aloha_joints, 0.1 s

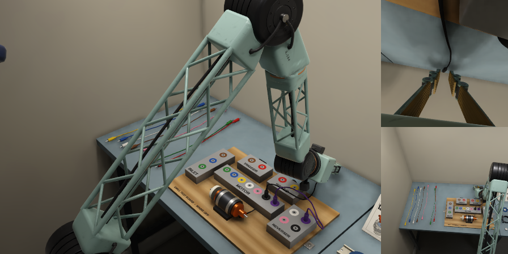R joints 98 40 127 159 45 5, -15 -876 35, 13 -83 -55, 99 15 0, 31. Torso joints 28. Camera -551 133 897, 67 -51 -55, -62 -78 -4
[1.718, 0.707, 2.214, 2.780, 0.782, 0.093, 0.17, 0.028]

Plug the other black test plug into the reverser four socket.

[1.717, 0.724, 2.211, 2.787, 0.800, 0.080, 0.17, 0.028]
